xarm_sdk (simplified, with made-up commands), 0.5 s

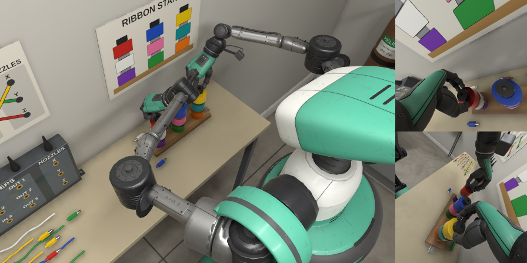R 541 -195 164, 0 0 -100, 4 100 0, 32, tips 16 23 124, 23 70 125, 6 70 125, -10 40 66, -21 39 59. L 542 5 164, 0 -1 -100, -93 -36 0, 33, tips 15 -23 124, 24 -72 125, 6 -71 125, -10 -40 66, -22 -39 60. Base. Camera -38 484 1081, 39 -46 -80, -71 -70 7
right.set_servo_cartesian([541.0, -195.2, 163.5, -179.9, 0.0, 177.6])
right.set_gripper_position(286)
right.move_thumb(15.6, 22.9, 124.3)
right.move_index(23.4, 70.1, 125.4)
right.move_middle(6.2, 70.4, 125.4)
right.move_ring(-9.7, 40.0, 66.0)
right.move_little(-21.0, 38.6, 59.4)
left.set_servo_cartesian([542.1, 5.2, 163.8, -180.0, -0.5, -68.9])
left.set_gripper_position(296)
left.move_thumb(15.1, -23.0, 124.3)
left.move_index(23.6, -72.2, 124.8)
left.move_middle(6.0, -70.6, 125.0)
left.move_ring(-9.6, -40.5, 66.1)
left.move_little(-21.7, -39.2, 59.7)
base.move(0.0, 0.0, 0.0)

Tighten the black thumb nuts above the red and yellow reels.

right.set_servo_cartesian([541.2, -194.2, 164.9, -179.9, 0.1, 206.0])
right.set_gripper_position(100)
right.move_thumb(16.5, 37.8, 120.7)
right.move_index(22.4, 61.4, 123.5)
right.move_middle(6.1, 62.3, 122.4)
right.move_ring(-9.8, 40.0, 63.0)
right.move_little(-21.0, 38.7, 56.4)
left.set_servo_cartesian([541.5, 4.9, 163.2, -179.9, 0.4, -40.6])
left.set_gripper_position(256)
left.move_thumb(15.0, -23.4, 124.4)
left.move_index(23.6, -66.7, 125.8)
left.move_middle(7.0, -68.0, 125.2)
left.move_ring(-9.7, -40.4, 65.6)
left.move_little(-21.5, -39.3, 59.8)
base.move(0.0, 0.1, 0.0)
